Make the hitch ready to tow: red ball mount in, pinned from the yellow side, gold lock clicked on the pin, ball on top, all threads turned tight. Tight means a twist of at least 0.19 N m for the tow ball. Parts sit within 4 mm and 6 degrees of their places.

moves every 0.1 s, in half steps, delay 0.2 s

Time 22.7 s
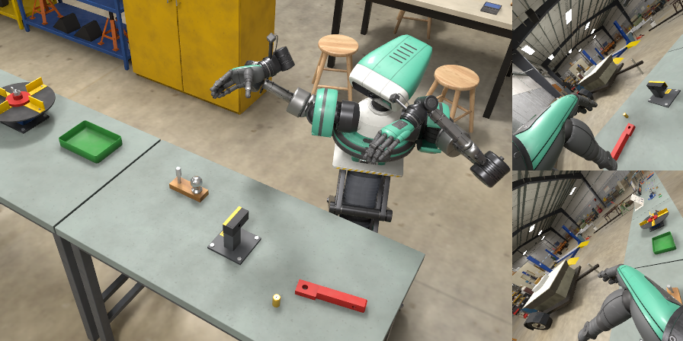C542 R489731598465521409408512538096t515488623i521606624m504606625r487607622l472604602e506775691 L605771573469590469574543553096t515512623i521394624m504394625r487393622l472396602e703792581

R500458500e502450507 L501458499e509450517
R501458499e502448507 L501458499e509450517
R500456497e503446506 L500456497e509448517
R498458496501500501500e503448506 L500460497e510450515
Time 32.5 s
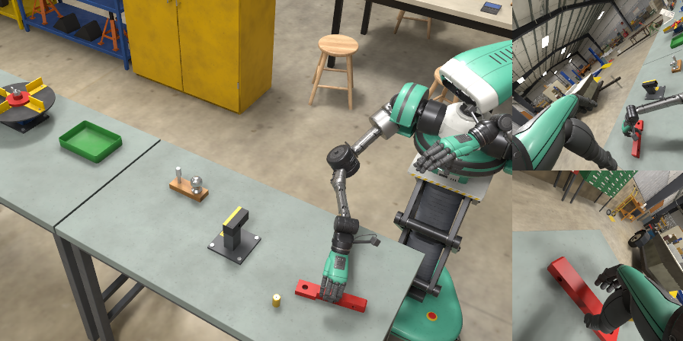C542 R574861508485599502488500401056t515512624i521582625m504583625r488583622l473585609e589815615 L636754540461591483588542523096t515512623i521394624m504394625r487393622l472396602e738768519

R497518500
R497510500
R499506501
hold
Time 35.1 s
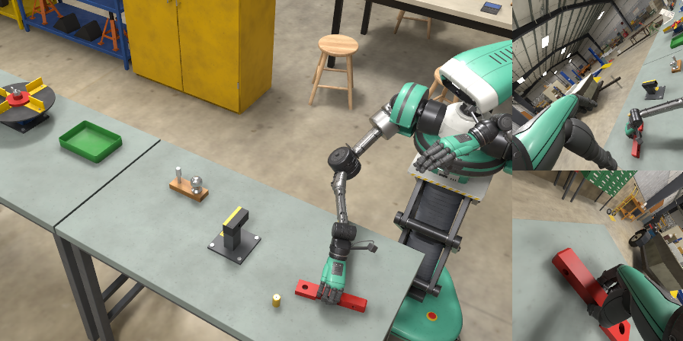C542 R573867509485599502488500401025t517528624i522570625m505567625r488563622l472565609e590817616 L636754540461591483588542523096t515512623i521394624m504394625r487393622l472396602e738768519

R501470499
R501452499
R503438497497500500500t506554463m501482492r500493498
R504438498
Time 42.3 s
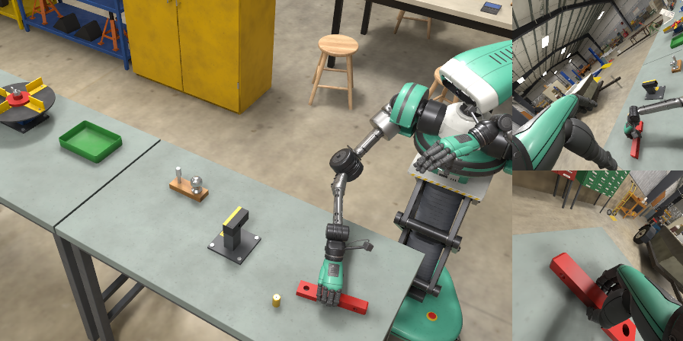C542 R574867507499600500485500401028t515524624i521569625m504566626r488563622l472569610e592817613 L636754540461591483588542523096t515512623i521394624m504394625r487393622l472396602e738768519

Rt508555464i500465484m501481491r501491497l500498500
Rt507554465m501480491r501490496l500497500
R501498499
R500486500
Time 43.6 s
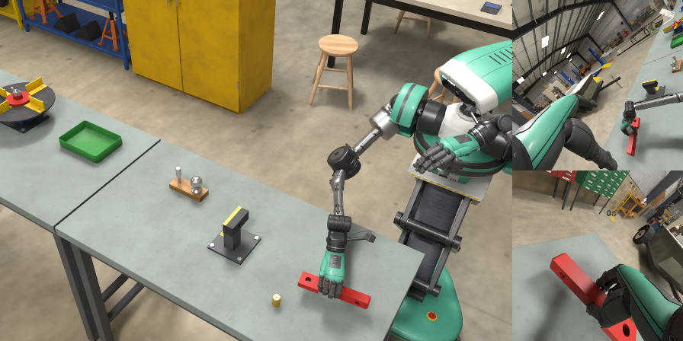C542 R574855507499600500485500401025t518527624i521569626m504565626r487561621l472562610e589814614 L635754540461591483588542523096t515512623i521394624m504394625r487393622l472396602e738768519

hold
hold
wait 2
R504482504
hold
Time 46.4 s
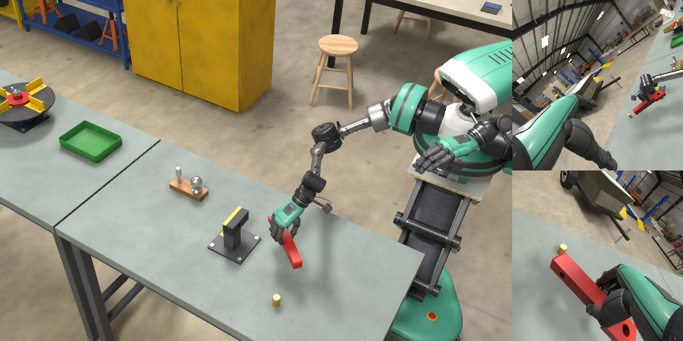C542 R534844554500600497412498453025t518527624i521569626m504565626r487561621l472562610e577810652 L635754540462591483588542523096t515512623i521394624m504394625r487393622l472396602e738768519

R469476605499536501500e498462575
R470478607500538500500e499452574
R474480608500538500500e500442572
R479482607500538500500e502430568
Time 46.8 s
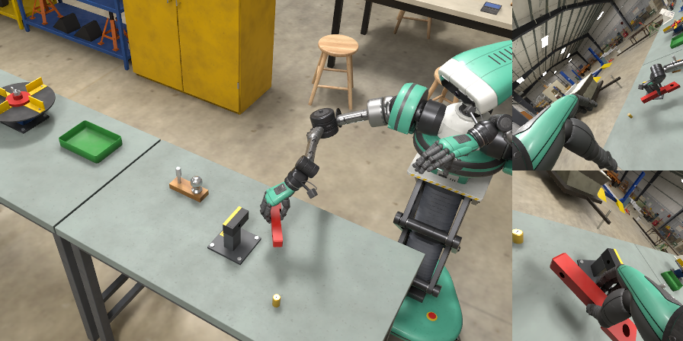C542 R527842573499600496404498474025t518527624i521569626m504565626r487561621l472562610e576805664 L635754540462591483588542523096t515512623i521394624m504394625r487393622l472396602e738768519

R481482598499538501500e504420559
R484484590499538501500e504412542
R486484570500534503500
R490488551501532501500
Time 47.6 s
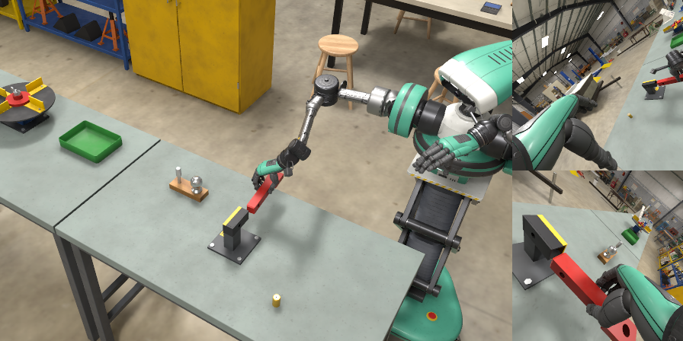C542 R519842606497600496403498525025t518527624i521569626m504565626r487561621l472562610e577784681 L635754540462591483588542523096t515512623i521394624m504394625r487393622l472396602e738768518

hold
hold
hold
hold
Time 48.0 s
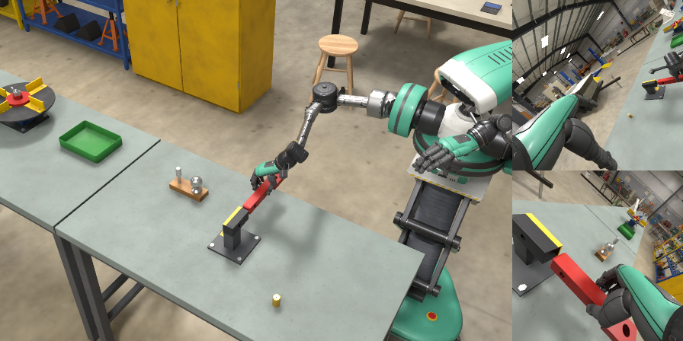C542 R518843605497600496405498530025t518527624i521569626m504565626r487561621l472562610e577789679 L635754540462591483588542523096t515512623i521394624m504394625r487393622l472396602e738768518

hold
R497484492500500503500
R491484483
R490484476501500501500
R488486472
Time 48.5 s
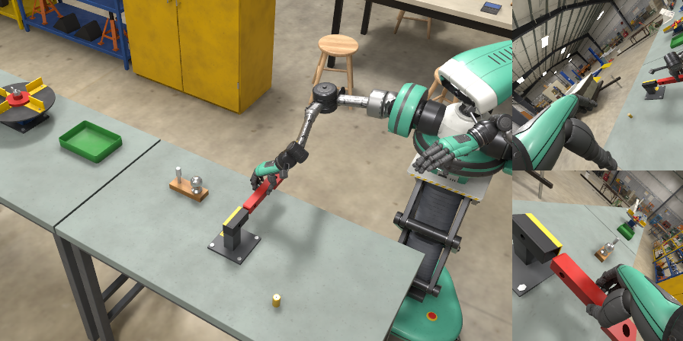C542 R517843604496600496405498530025t518527624i521569626m504565626r487561621l472562610e577793677 L635754540462591483588542523096t515512623i521394624m504394625r487393622l472396602e738768519

R482486464
R476484455
R472484446499500501500
R470484441
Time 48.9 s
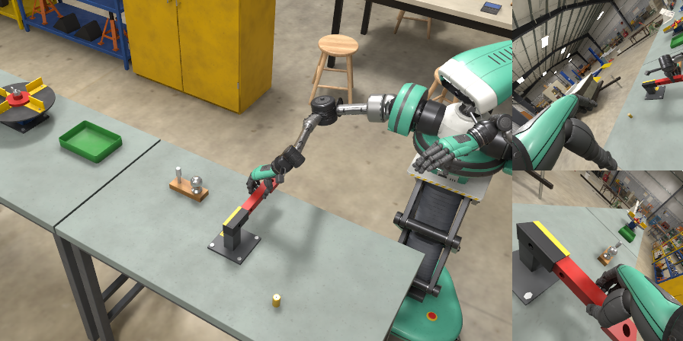C542 R513843598497600498405497530025t518527624i521568626m504565626r487561621l472562610e576803667 L635754540462591483588542523096t515512623i521394624m504394625r487393622l472396602e738768519

R473484444
R475482451
R481482459
R488482472
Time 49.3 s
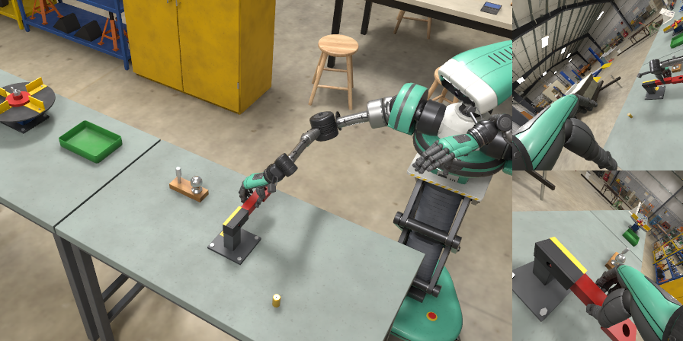C542 R506843587497600498405498530025t518527624i521569626m504565626r487561621l472562610e575807652 L635754540462591483588542523096t515512623i521394624m504394625r487393622l472396602e738768518

R497482486
hold
hold
hold
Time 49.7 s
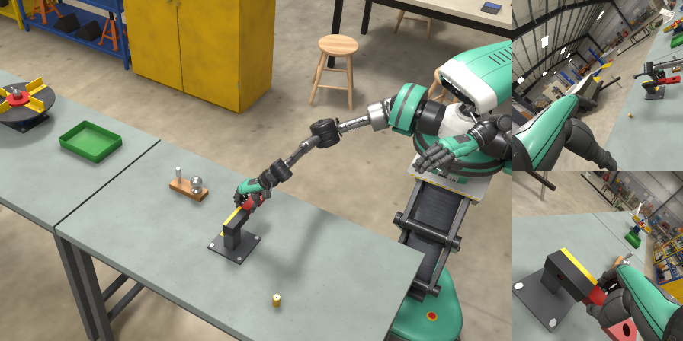C542 R503843582497600498405498530025t518527624i521568626m503565626r487561621l472562610e575807647 L635754540462591483588542523096t515512623i521394624m504394625r487393622l472396602e738768518

R503494497t504547475i499473489m501486493r501495498
R504494498t501517495i500490497m500495498r500498499
Rt500499500i501501500m500501500r500501500l500501500
Ri501501500m500501500r500501500l500502500
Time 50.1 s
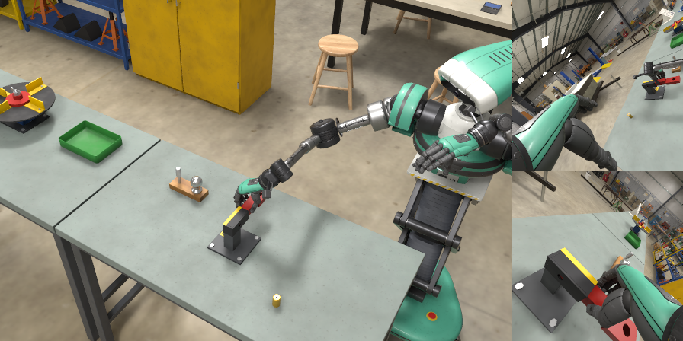C542 R503843582496600497405497530025t517527624i519569626m503565626r487562621l472562610e575808648 L635754540462591483588542523096t515512623i521394624m504394625r487393622l472396602e738768519

Rt500499500i501502500m500502500r500502500l500503500
R506500500t500499500i500502500m500502500r500502500l500503500
R506486503t500494499i501504499m500505499r500507500l500507500
R506470506t499491500i501509499m501510499r500512500l500512500
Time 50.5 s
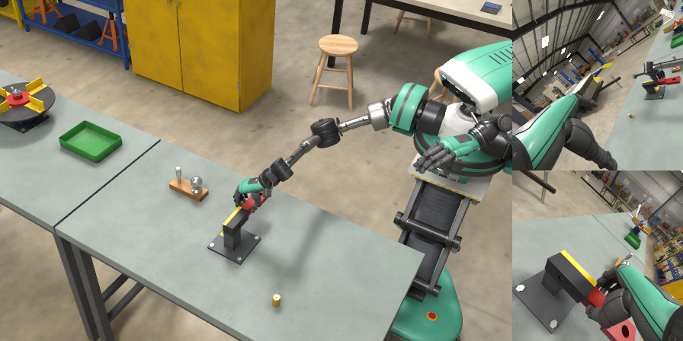C542 R503842582496600497405497530030t517524624i520572626m503568626r487564621l472564610e575807648 L636754540461591483588542523096t515512623i521394624m504394625r487393622l472396602e738768518

R506458506t498488500i501515499m501514499r501515500l500515500e493480504
R506454506t498491500i500511500m501511500r501513500l501512499
R504456504496500507500i500504500m500505500l500509499
R504462504493500516500t499498500i500497500
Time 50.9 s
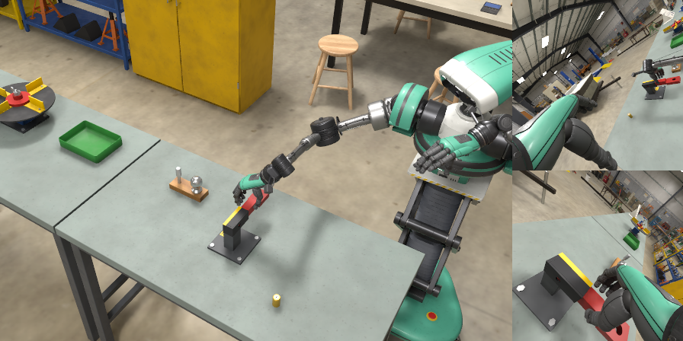C542 R504835583496600497405497530052t516515624i521584625m504580625r487577621l472578610e574804649 L636754540461591483588542523096t515512623i521394624m504394625r487393622l472396602e738768519

R504462504491500524500
R504464504487500529500
R504466504484500532500
R506470503485500530500
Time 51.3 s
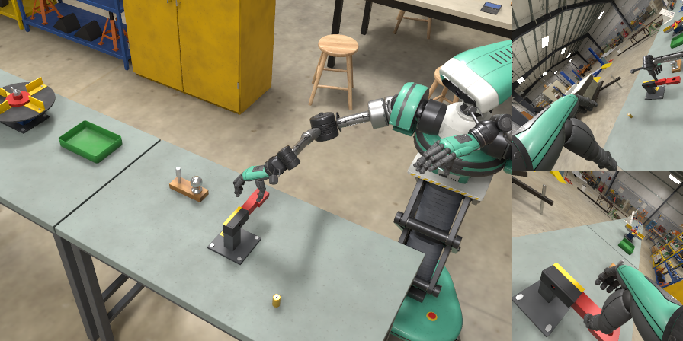C542 R505827583483598492406486530057t515511624i521583625m504582625r488582621l472584609e574803656 L636754540461591483588542523096t515512623i521394624m504394625r487393622l472396602e738768519

R504478501489500526500
R503488500492500517500
R501494501496500510500
R500498500
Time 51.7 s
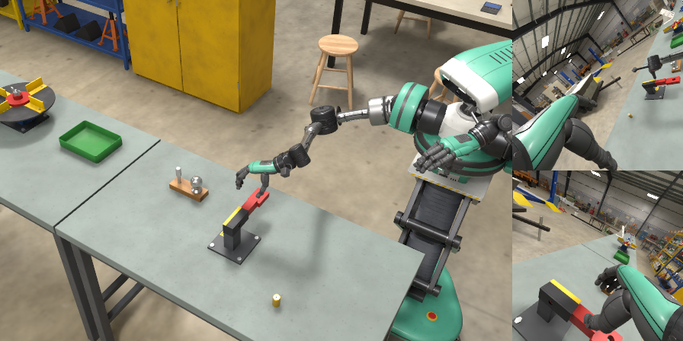C542 R505821583463591483410470532056t515511624i521583625m504582625r488582621l472584609e575802663 L636754540461591483588542523096t515512623i521394624m504394625r487393622l472396602e738768519

hold
hold
hold
hold
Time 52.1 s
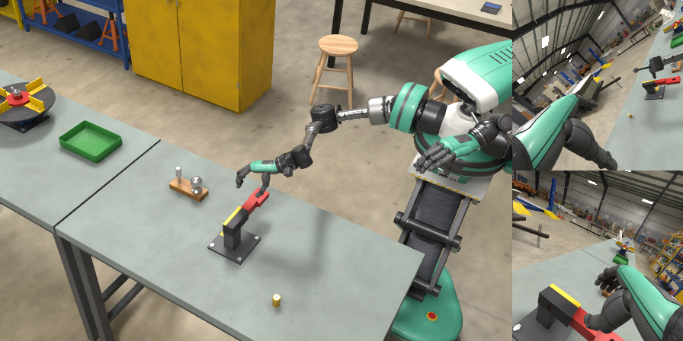C542 R505821583461590482411468533056t515511624i521583625m504582625r488582621l472584609e575802663 L636754540461591483588542523096t515512623i521394624m504394625r487393622l472396602e738768519

R500500500
R499502499
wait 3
B500498500
B502493498
B504486496
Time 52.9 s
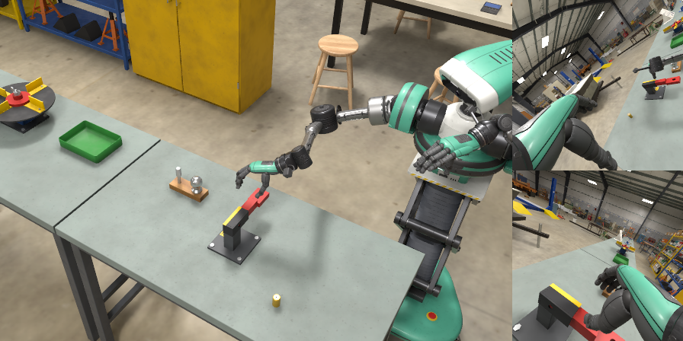C542 R504821583461590482411468533056t515511624i521583625m504582625r488582621l472584609e575803663 L636754540461591483588542523096t515512623i521394624m504394625r487393622l472396602e738768519

B506478494
B508469492
B511462490
R494502503499500499500 B512456489
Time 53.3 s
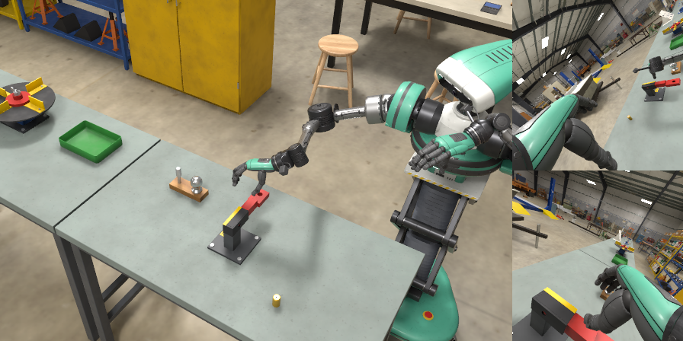C542 R498821587460590482412468534056t515511624i521583625m504582625r488582621l472584609e567803668 L629754542461590483588542522096t515512623i521394624m504394625r487393622l472396602e728768521

B513450487
B514444486
B516440484
B517436483
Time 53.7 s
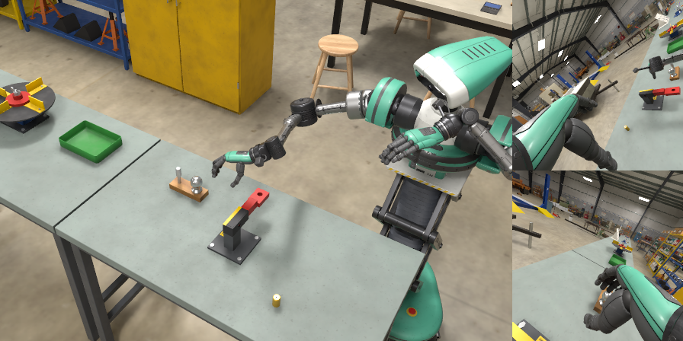C542 R477821600460590483413468537056t515511624i521583625m504582625r488582621l472584609e548803679 L606754551460591485589542519096t515512623i521394624m504394625r487393622l472396602e704768526

B518432482
B518430482
B519429481
B519428481
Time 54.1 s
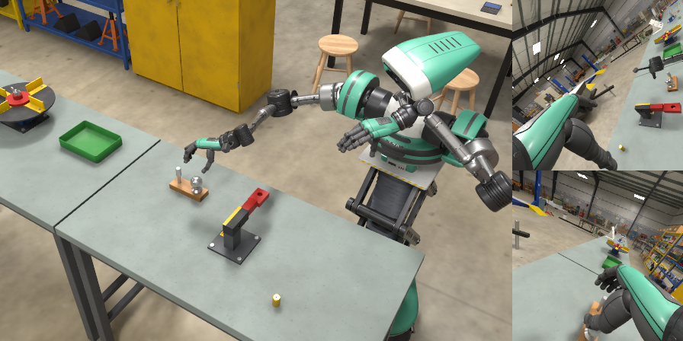C542 R449821620460590485415469541056t515511624i521583625m504582625r488582621l472584609e524803695 L575754564460591487590542514096t515512623i521394624m504394625r487393622l472396602e671768534

B519428482
B518430482
B518432482
B517435483
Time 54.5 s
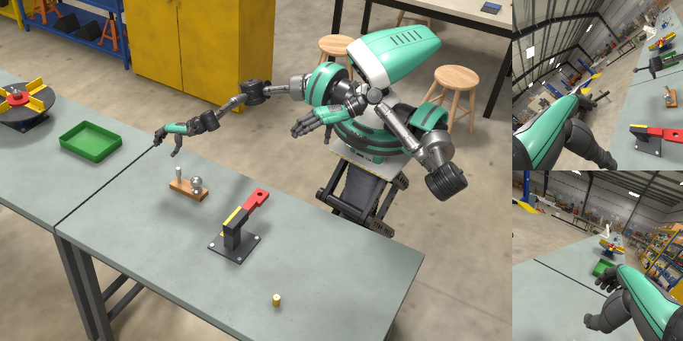C542 R419821642459590487417469546056t515511624i521583625m504582625r488582621l472584609e498803713 L542754580459591489590542509096t515512623i521394624m504394625r487393622l472396602e637768545

R503498500 B516438484
B514443485
B513449486
B512455488
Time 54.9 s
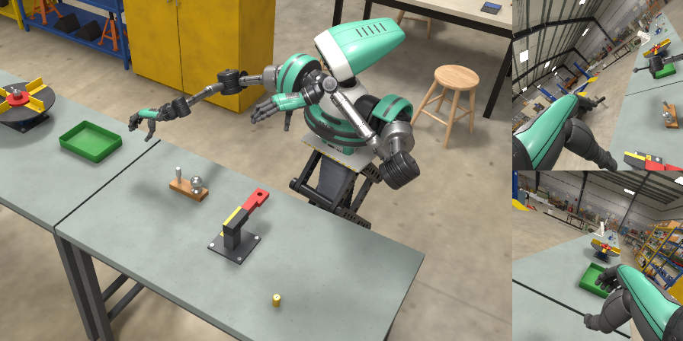C542 R394822665459590489419469550056t515511624i521583625m504582625r488582621l472584609e477803731 L514754596459591491591542505096t515512623i521394624m504394625r487393622l472396602e607768556

B511461490
B509468492
B507476494
B504484496
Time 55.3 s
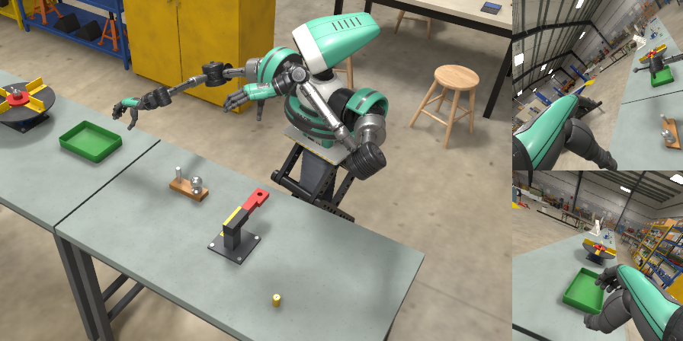C542 R377822681458590491421469553056t515511624i521583625m504582625r488582621l472584609e464802743 L495754608459591492591542502096t515512623i521394624m504394625r487393622l472396602e588768564

B502492498
hold
hold
hold
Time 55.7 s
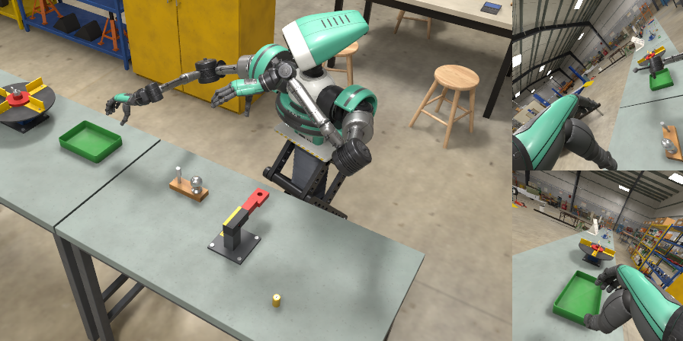C542 R372822686458590491421469553056t515511624i521583625m504582625r488582621l472584609e460803746 L488754612459591492591542501096t515512623i521394624m504394625r487393622l472396602e583768566

hold
hold
hold
hold
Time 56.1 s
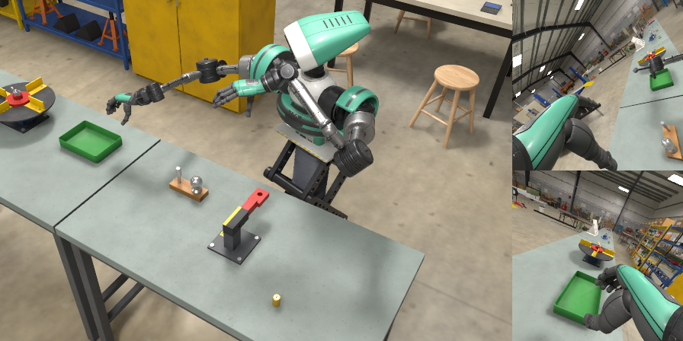C542 R373821685458590491421469553056t515511624i521583625m504582625r488582621l472584609e460803746 L489754611458591493591542501096t515512623i521394624m504394625r487393622l472396602e584768566

hold
hold
Lr500503501
Li501500500m501500500r500525500l501510505
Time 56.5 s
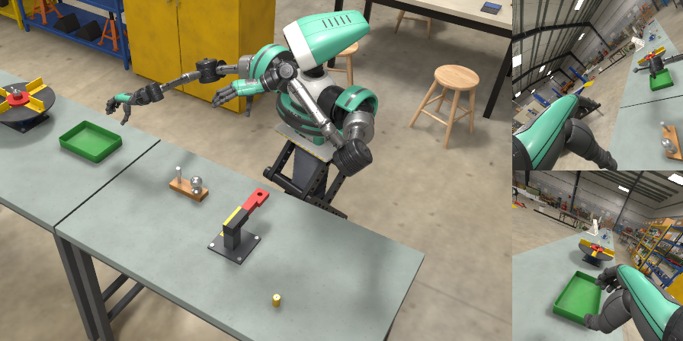C542 R372821685458590491421469553056t515511624i521583625m504582625r488582621l472584609e460803746 L489754611458591492591542501096t515512623i521394624m504394625r487393622l472396602e584768566

Li502500500m502500500r501555484l504540505
Lr502560458l507563484
Li502500500r502540445l506553458
Lr501514460l503526456
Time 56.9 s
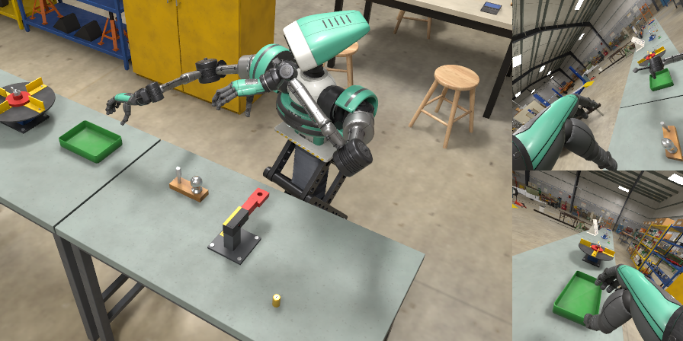C542 R372821685458590491421469553056t515511624i521583625m504582625r488582621l472584609e460803746 L489754612458591492591542501096t515512623i522395624m505394625r488420621l473408608e584768566

Lr501502483l500504473
Lr501500496l500500492
L501500499500498500500t500497501i500506501m500503500l501500495
L503498491501488499500t500491501i500512501m500509500r500500499
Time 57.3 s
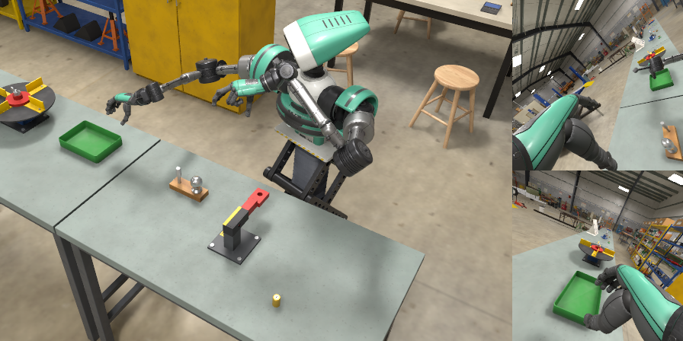C542 R372821685458590491421469553056t515511624i521583625m504582625r488582621l472584609e460803746 L489754611458591492591542501096t515512623i524395624m506394625r490460567l478461564e584768566

L508498480501478496500t500489501i500514501m500512500
L515506459504470496500t500489500i500512500m500512500
L522518436506464497500t500489500i500511500m500512500
L532532417506462497500t500487500i500511500m500512500
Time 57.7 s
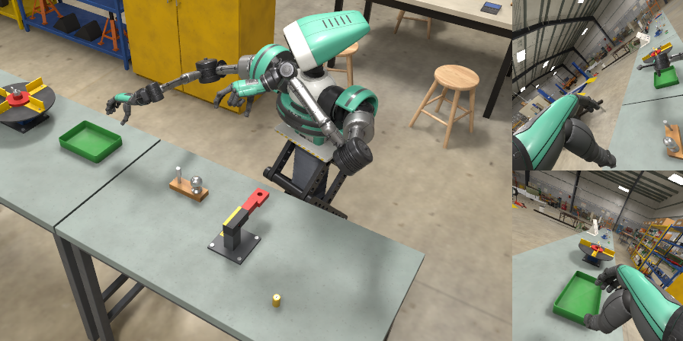C542 R372821685458590491421469553056t515511624i521583625m504582625r488582621l472584609e460803746 L490754608461591489591540511082t515503624i524408626m506404625r490460566l479461560e585766566

L536542407504462498500t500486500i500511500m500512500
L536550404504464501500t500488500i500504500m500512500
L534554409503466503500t500496500i500505500m500505500
L533558410501468501500t500497500m500504500
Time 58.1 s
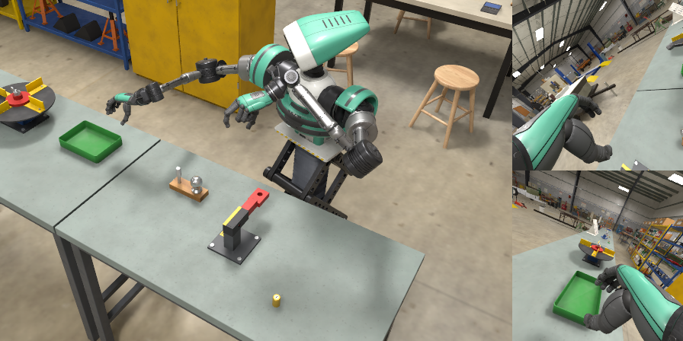C542 R372821685458590491421469553056t515511624i521583625m504582625r488582621l472584609e460803746 L497761591465592483585539537053t515488624i524421626m506418625r490460566l479461560e596771564

L532560411501470501500t500501500i500502500
L532564411501472501500t500488499i499506499m500507499r500500498l500499498
L533566413503472500500t500498500i500501500m501501500r500499500l500500499
L530568416503472500500t500492499i500504499m500504499r500500499l500500499
